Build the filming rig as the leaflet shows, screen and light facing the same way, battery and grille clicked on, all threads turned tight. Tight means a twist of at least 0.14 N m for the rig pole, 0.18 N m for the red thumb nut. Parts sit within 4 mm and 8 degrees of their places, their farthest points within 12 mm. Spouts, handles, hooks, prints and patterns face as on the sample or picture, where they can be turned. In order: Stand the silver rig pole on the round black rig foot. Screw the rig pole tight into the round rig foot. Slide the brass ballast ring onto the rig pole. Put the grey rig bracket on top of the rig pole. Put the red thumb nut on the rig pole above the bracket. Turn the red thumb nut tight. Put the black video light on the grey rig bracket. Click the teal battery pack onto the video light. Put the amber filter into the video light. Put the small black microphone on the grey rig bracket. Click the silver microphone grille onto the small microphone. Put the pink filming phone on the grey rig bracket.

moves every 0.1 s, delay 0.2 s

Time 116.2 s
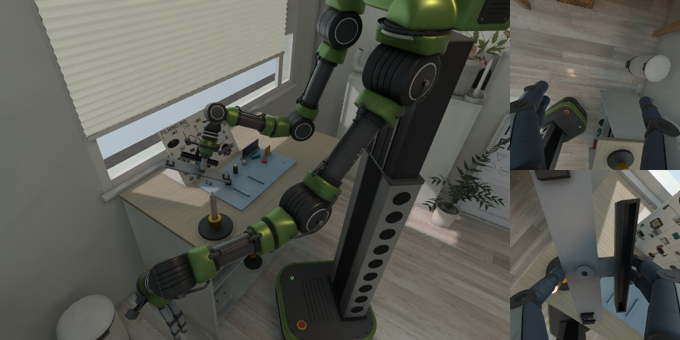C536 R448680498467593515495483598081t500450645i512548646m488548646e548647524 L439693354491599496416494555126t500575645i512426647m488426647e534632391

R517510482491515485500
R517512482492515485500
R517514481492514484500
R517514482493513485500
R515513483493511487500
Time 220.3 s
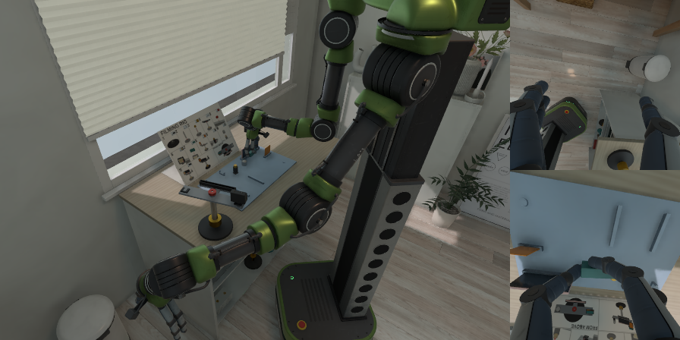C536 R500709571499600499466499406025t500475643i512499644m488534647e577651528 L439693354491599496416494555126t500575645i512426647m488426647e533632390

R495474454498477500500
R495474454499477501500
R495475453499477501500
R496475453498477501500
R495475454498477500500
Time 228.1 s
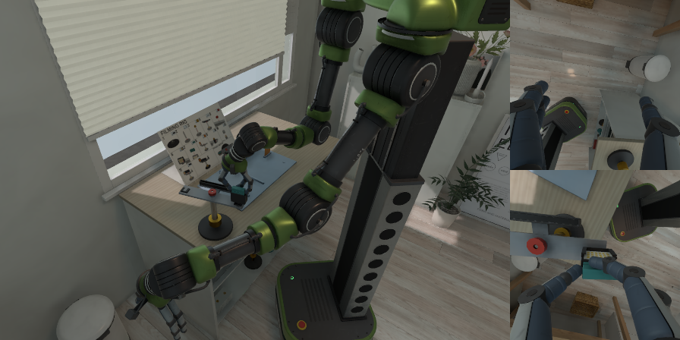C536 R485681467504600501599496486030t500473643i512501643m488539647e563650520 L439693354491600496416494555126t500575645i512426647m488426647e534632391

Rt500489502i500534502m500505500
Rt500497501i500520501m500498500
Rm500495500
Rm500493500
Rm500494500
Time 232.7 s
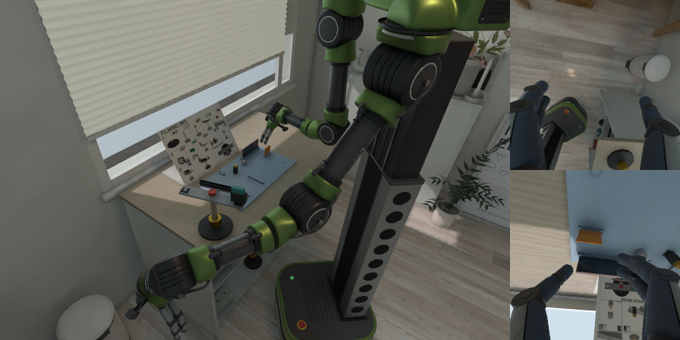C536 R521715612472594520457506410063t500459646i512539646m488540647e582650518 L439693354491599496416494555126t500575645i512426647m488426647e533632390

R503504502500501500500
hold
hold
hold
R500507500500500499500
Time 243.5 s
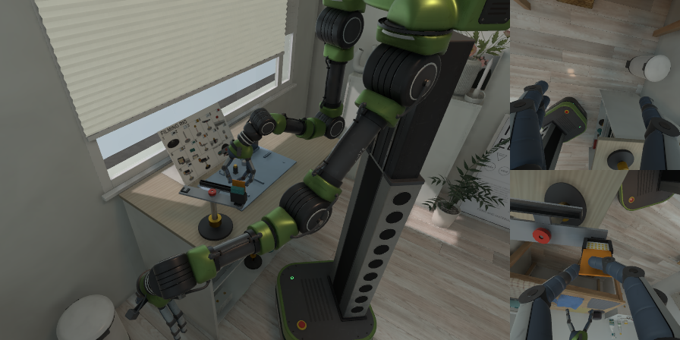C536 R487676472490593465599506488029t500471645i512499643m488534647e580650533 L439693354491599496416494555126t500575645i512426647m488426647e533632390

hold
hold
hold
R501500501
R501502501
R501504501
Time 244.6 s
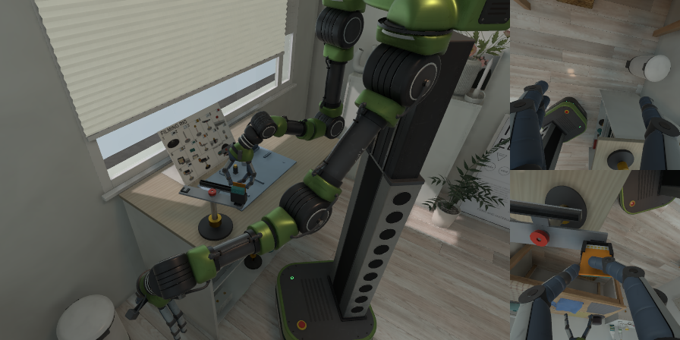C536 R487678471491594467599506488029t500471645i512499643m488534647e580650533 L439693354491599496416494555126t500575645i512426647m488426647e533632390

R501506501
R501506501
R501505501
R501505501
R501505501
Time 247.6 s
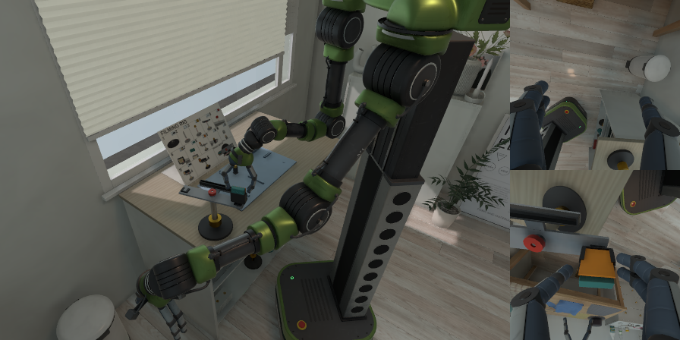C536 R487682471491594467599506488063t500459645i512539647m488540647e581650534 L439693354491599496416494555126t500575645i512426647m488426647e533632390

R500476509500505499500t500504500i500496500m500496500
R499487517500510499500t500512500i500488500m500488500
R499501525500515498500t500512500i500488500m500488500
R499512532500519498500t500505499i500496499m500496499
R499517536499522498500t500517496i500487497m500487497
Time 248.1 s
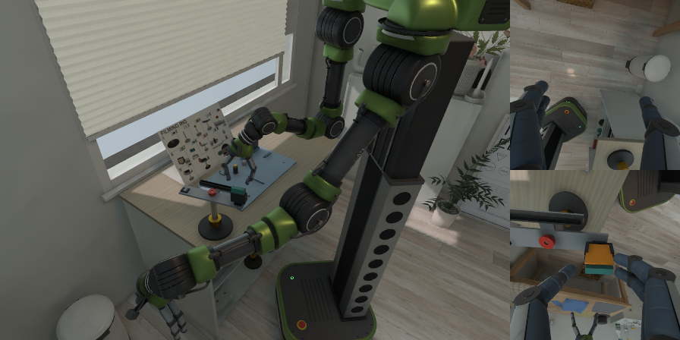C536 R487675476488594468597505478045t500468645i512530647m488531647e581650534 L439693354491600496416494555126t500575645i512426647m488426647e533632390

R498518537499523498500t500505499i500496499m500496499
R498518537500523498500t500515496i500488497m500487497
R497518536500522498500t500494502i500504501m500503501
R497518536500522498500m500504502
R498519537500523497500i500506502m500506502
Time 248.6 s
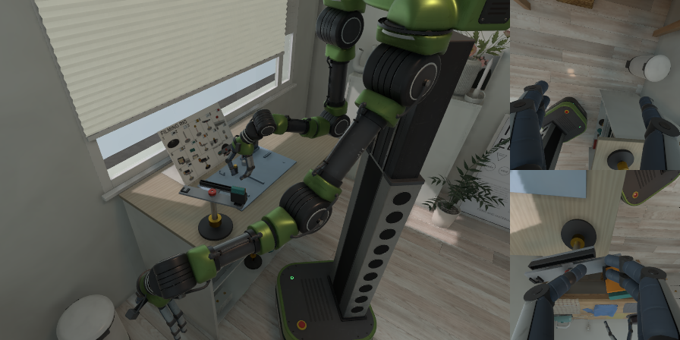C536 R486682491482594472586501449022t500482642i512520644m488520644e586650536 L439693354491599496416494555126t500575645i512426647m488426647e533632390

R498518536500523497500
R498518536500523498500
R498518536500522498500
R498518536500522498500
R498518536501522498500
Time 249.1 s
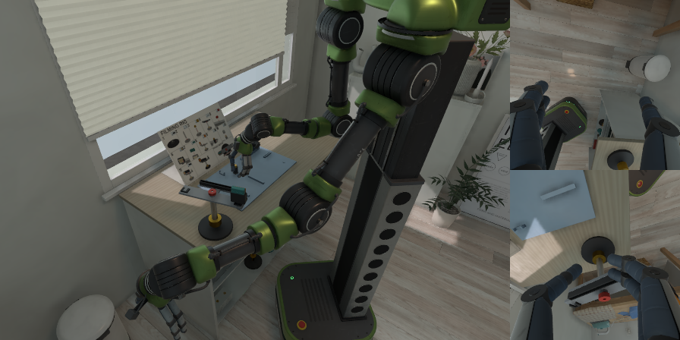C536 R484691506477595478564497423036t500473645i512526646m488526646e589649535 L439693354491599496416494555126t500575645i512426647m488426647e533632390

R497518536500523498500
R497518536500523498500
R497518536500523497500
R497517536500522497500
R498517536500522497500
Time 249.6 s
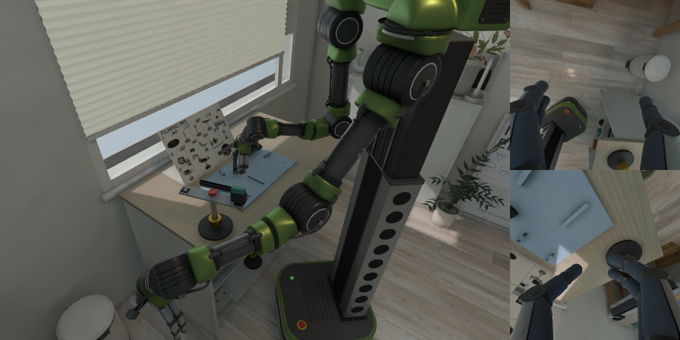C536 R483699522474595485534495406037t500473645i512526646m488526646e589650533 L439693354491599496416494555126t500575645i512426647m488426647e533632390

R498518536500523498500
R497518536500523498500
R497518536500523498500
R497518536500522497500
R498518536500522497500
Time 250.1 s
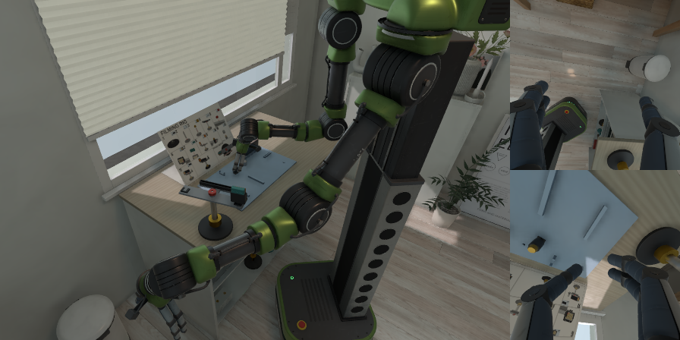C536 R481708540474596494496493400037t500473645i512526646m488526646e582650530 L439693354491599496416494555126t500575645i512426647m488426647e533632390

R497518536500522497500
R497518536500523498500
R497518536500523498500
R497517535500523498500
R497517534500522497500
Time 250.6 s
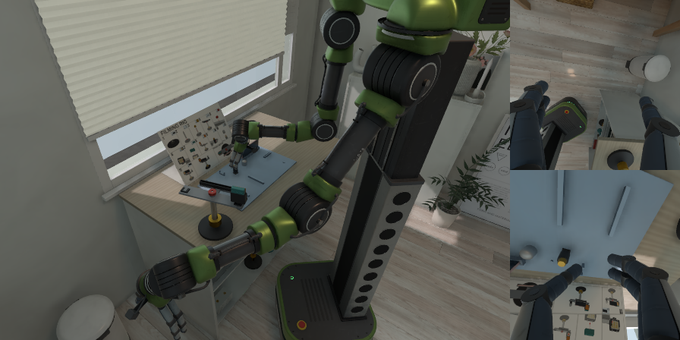C536 R480716555477597501465493407037t500473645i512526646m488526646e574651529 L439693354491599496416494555126t500575645i512426647m488426647e533632390

R497516533500520497500
R498514529500518498500
R498511525501515498500
R499508518501511499500
R500506513500508499500
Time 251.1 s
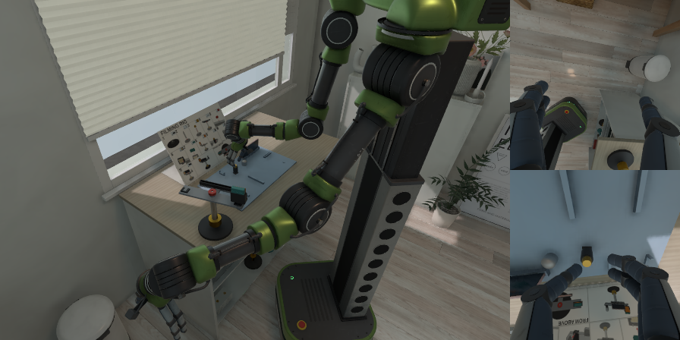C536 R479723569482598507438494422037t500473645i512526646m488526646e562650532 L439693354491599496416494555126t500575645i512426647m488426647e534632390

R501503507
hold
hold
hold
hold
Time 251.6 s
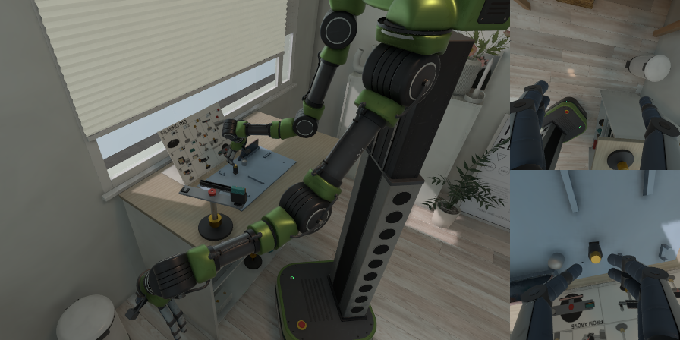C536 R479725574484598509431495428037t500473645i512526646m488526646e557649534 L439693354491599496416494555126t500575645i512426647m488426647e534632390

hold
R500500499
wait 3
R501507501
R501515501501500500500
R501521501
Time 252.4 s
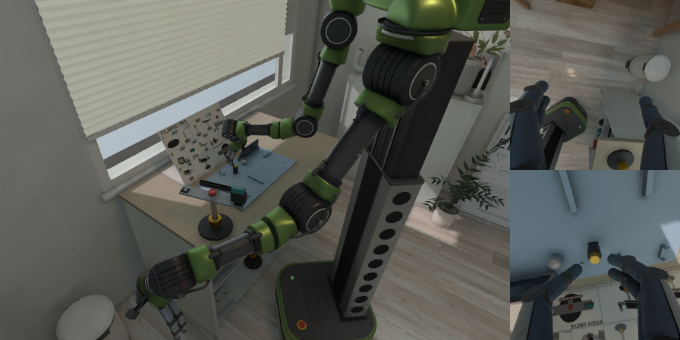C536 R479726573484598509431495428037t500473645i512526646m488526646e557649534 L439693354491599496416494555126t500575645i512426647m488426647e534632390

R502523500
R501521500
R501518500
R501511500
hold
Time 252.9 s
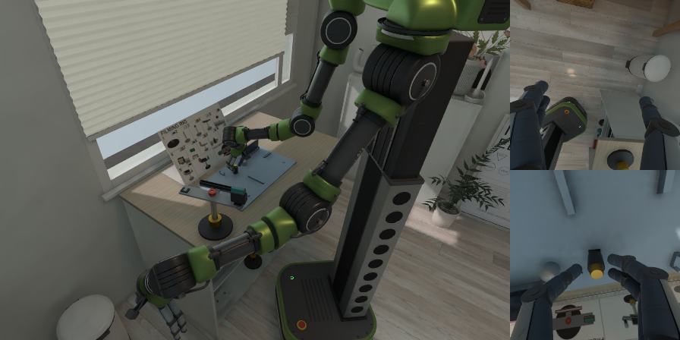C536 R479735573484598510431496428037t500473645i512526646m488526646e554649534 L439693354491599496416494555126t500575645i512426647m488426647e534632390

hold
Rt500504500i500496500m500496500
Rm500495500
R501499501t500505500i500495500
Rt500505500i500496500m500495500
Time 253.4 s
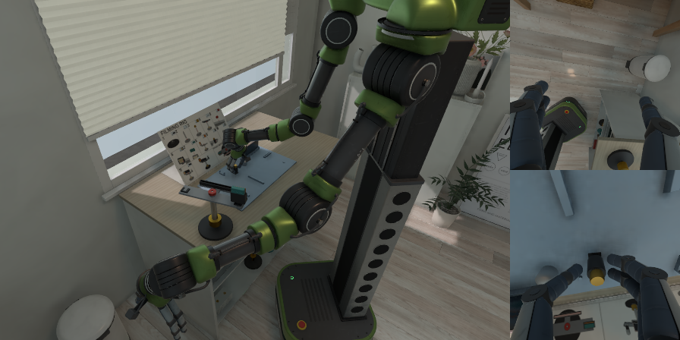C536 R479737573484598510431496428033t500474645i512525646m488524646e553648535 L439693354491599496416494555126t500575645i512426647m488426647e534632390

Rt500504500i500496500m500495500
Rt500504500i500496500m500495500
Rt500504500i500496500m500495500
Rt500499500i500496500m500499500
Rt500499500i500495500
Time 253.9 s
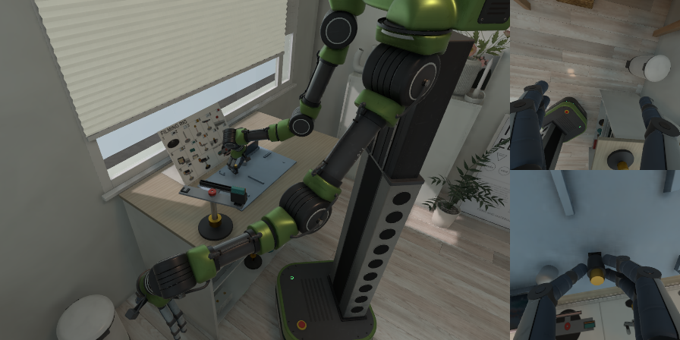C536 R479737573484598510431496428021t500480645i512519646m488518647e553648535 L439693354491599496416494555126t500575645i512426647m488426647e534632391

Rt500510496i500494498m500492497
Rt500520491i500489495m500485494
Rt500520492i500489495
Ri500488495
Rt500516494i500487495m500485495
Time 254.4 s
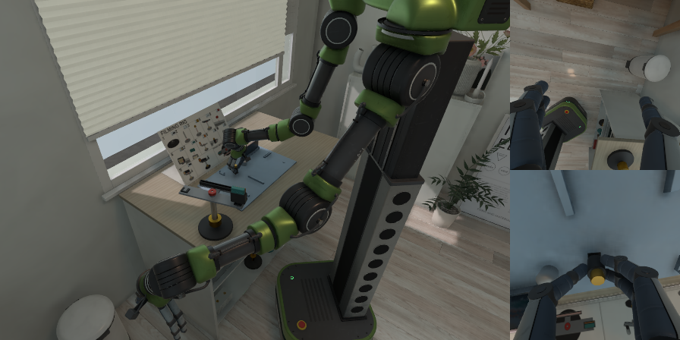C536 R479737573484598510431496428017t500483644i512516646m488517646e553648535 L439693354491599496416494555126t500575645i512426647m488426647e534632391

hold
hold
R501491500
R501482500
R500472500500501501500
R497468499500502502500
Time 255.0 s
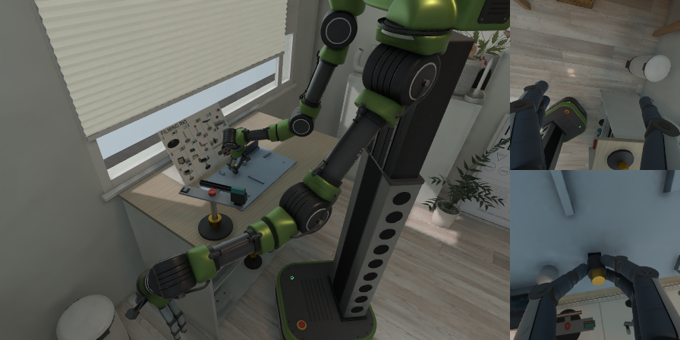C536 R479736573484598510431496428016t500483644i512516646m488517647e553648535 L439693354491599496416494555126t500575645i512426647m488426647e534632391

R489469496499506505500
R482473492498509508500t500517493i500486494m500484493
R473476489497513512500t500520491i500484493m500482492
R469477487497516514500t500522490i500482492m500480491
R467478486496517514500t500523489i500482492m500480491
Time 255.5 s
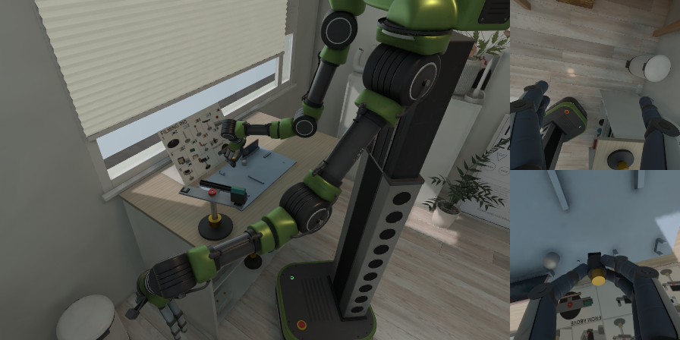C536 R475724572479597510427491432016t500483644i512516646m488517646e556649534 L439693354491599496416494555126t500575645i512426647m488426647e534632391

R467479485495518514500
R468480485495519513500
R470482485495520513500
R471483485495520512500
R473484485494520511500
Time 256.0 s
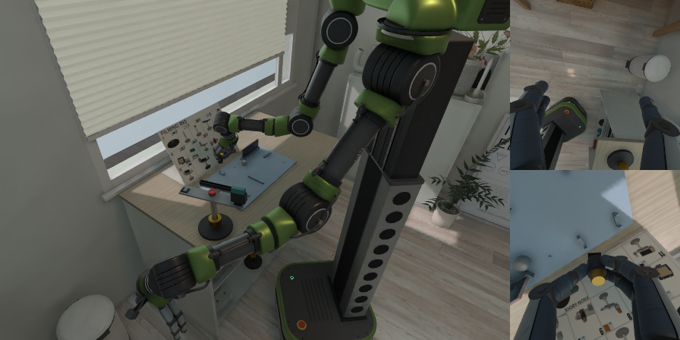C536 R460714566462592513416472454016t500483644i512516646m488516646e551648534 L439693354491599496416494555126t500575645i512426647m488426647e534632391

R474484484494520511500
R475485484494520510500
R477486483493521509500
R478486483493521508500
R481487482492521507500
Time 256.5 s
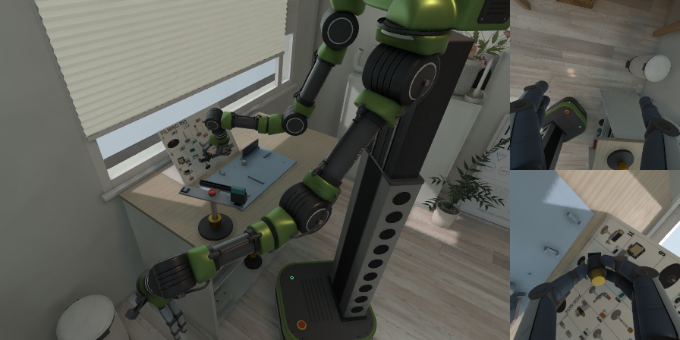C536 R447707559452585519413454484016t500483644i512516646m488516646e545646534 L439693354491599496416494555126t500575645i512426647m488426647e534632391

R482487482492521506500
R483488481492522505500
R484488481492522505500
R486489480492522504500
R488488479492522503500
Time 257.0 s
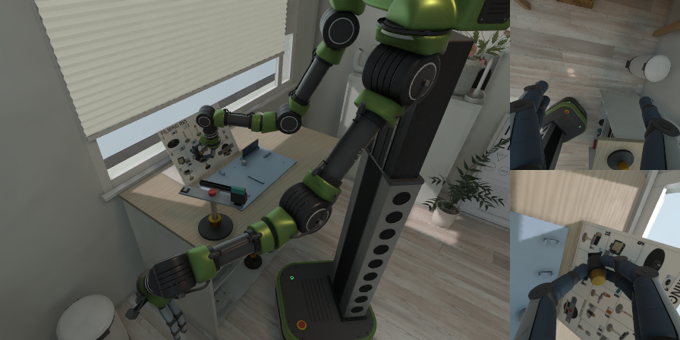C536 R438701552450583526418445518016t500483644i512516646m488516646e538644533 L439693354491599496416494555126t500575645i512426647m488426647e534632391

R490489478491522501500
R491490476491521501500
R492491476491521500500
R493491475491521499500
R496491474491522498500
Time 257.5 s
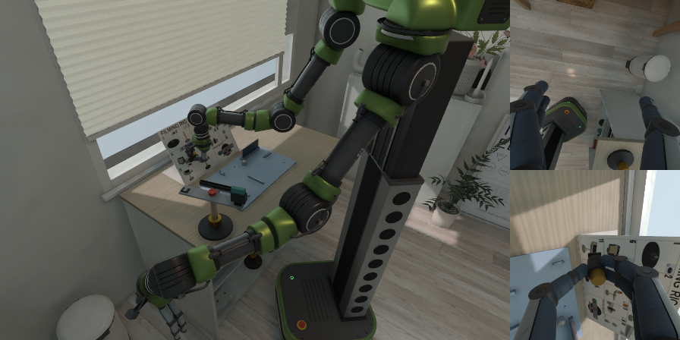C536 R432697542457585532433447551016t500483644i512516646m488516646e531641531 L439693354491599496416494555126t500575645i512426647m488426647e534632391

R497491473490522497500
R499492471490521496500
R499492470490521495500
R501492469490520494500
R502492468490520493500
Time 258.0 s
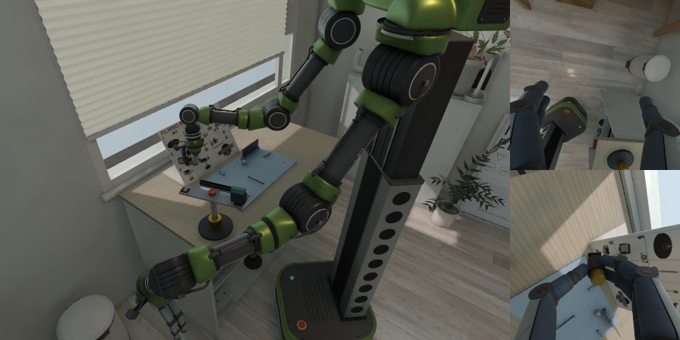C536 R429693529472591531455459579016t500483644i512516646m488516646e524636528 L439693354491599496416494555126t500575645i512426647m488426647e534632391

R505492466490520492500
R505492466491520491500
R506494465491519490500
R507494464490518489500
R508496464490518489500
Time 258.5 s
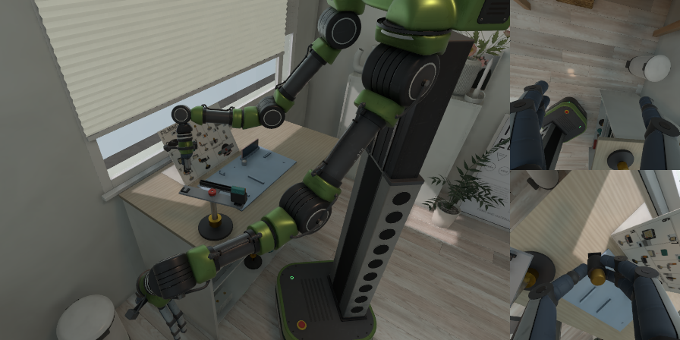C536 R430691515490596524476474594016t500483644i512516646m488516646e519633525 L439693354491599496416494555126t500575645i512426647m488426647e534632391

R508496465491517489500
R508497469492515490500t500522491i500481492m500479491
R507497474493512491500
R507498480494509493500
R505499486496506495500
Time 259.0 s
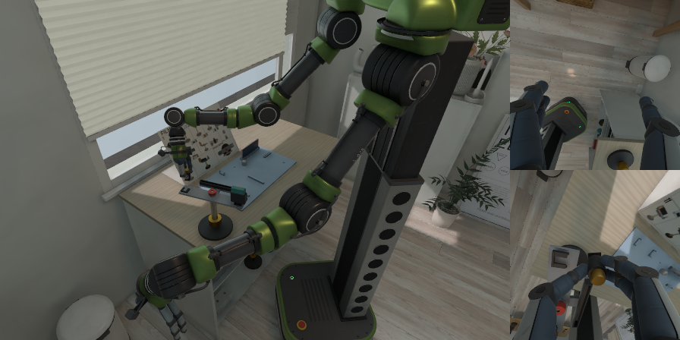C536 R433689497512599509501491600016t500483644i512516646m488516646e513628521 L439693354491599496416494555126t500575645i512426647m488426647e534632391

R503499493
R502499498
hold
hold
hold
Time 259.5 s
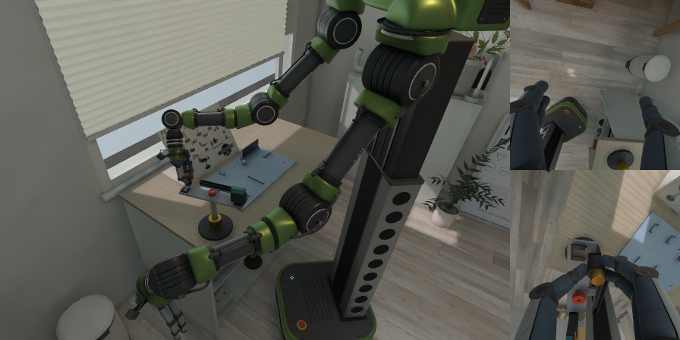C536 R435689492518598503508495600016t500483644i512516646m488516646e512627520 L439693354491599496416494555126t500575645i512426647m488426647e534632391

hold
R502499502
hold
R502499502
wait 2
R501500501500500501500
R501503500501499501500
R501505500501498502500
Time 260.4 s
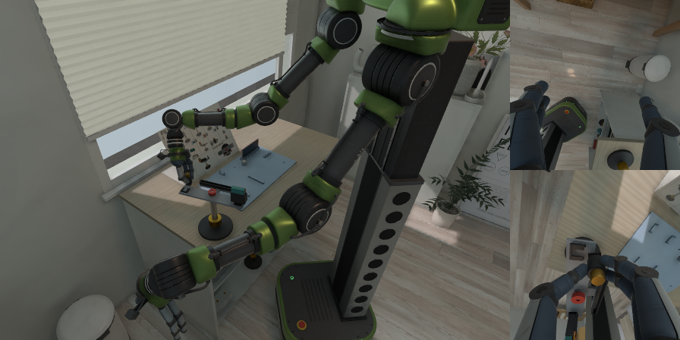C536 R435689493518598503508495600016t500483644i512516646m488516646e512627521 L439693354491599496416494555126t500575645i512426647m488426647e534632391

R500505500501497502500
R501504500
R501504500
R501503501
R501503501
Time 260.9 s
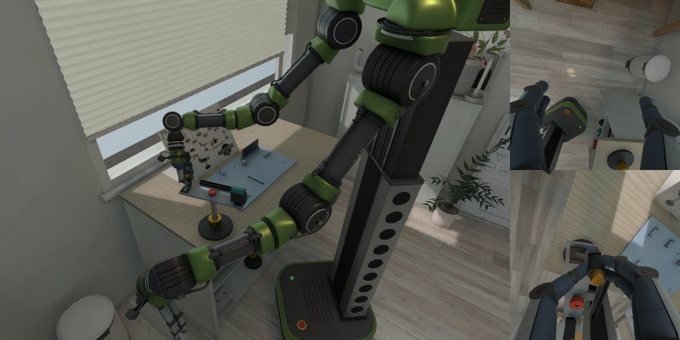C536 R435691492516599505505494600016t500483644i512516646m488516646e513628520 L439693354491599496416494555126t500575645i512426647m488426647e534632391

R501502501
R501499501
hold
hold
hold
hold
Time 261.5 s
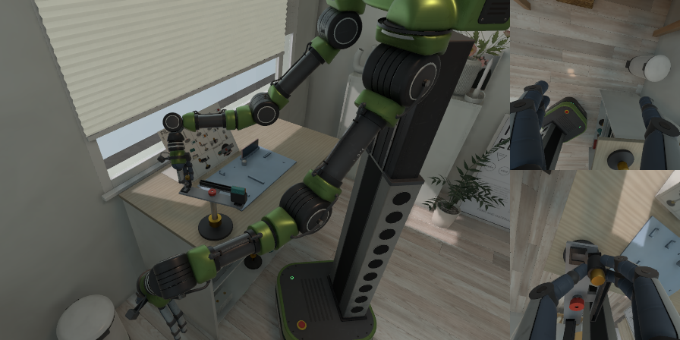C536 R434692492516599505505494600016t500483644i512516646m488516646e512627520 L439693354491599496416494555126t500575645i512426647m488426647e534632391

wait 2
R502499500
R501500499501499500500
R501500497
R500499496
R499499498
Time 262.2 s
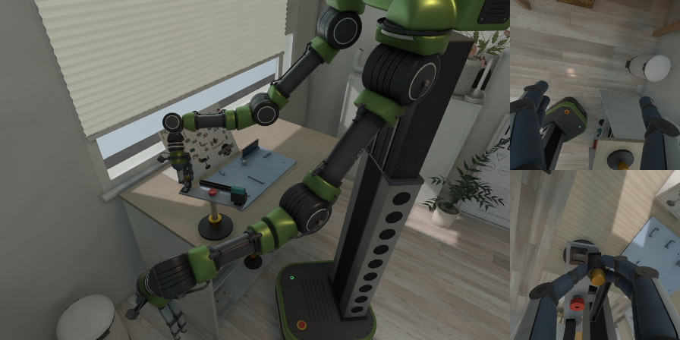C536 R434692492516599506505493600016t500483644i512516646m488516646e512627520 L439693354491599496416494555126t500575645i512426647m488426647e534632391

R498499499
R498500501500502500500
R498500501500503500500
R499499501500506500500
R500499500500509500500
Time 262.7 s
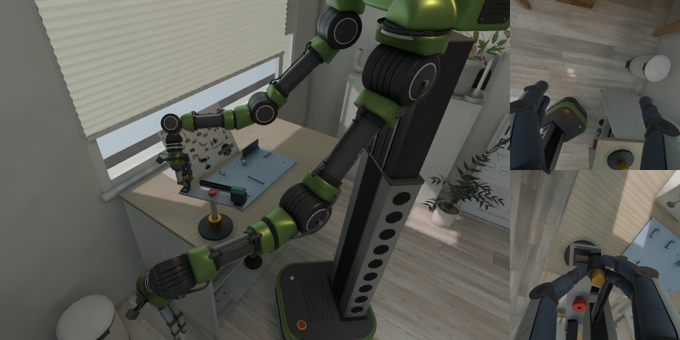C536 R433692491516598506505493600016t500483644i512516646m488516646e511626519 L439693354491599496416494555126t500575645i512426647m488426647e534632391

R500500500500512500500
R501500499500514500500
R501500499500513501500
R501500499499510501500
R501499498499506501500
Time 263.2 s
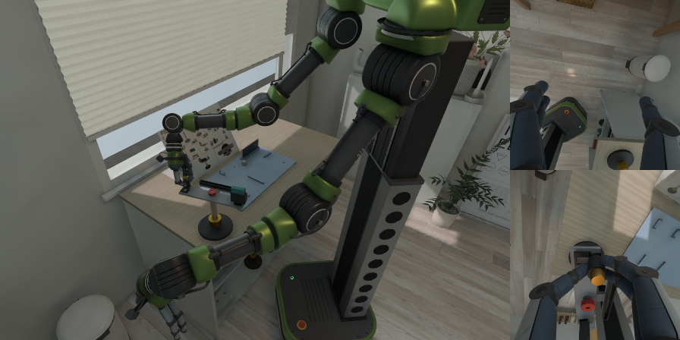C536 R433692490517598504523493597016t500483644i512516646m488516646e513628519 L439693354491599496416494555126t500575645i512426647m488426647e534632391

R502500498500503500500
hold
R501500499500501500500
hold
hold
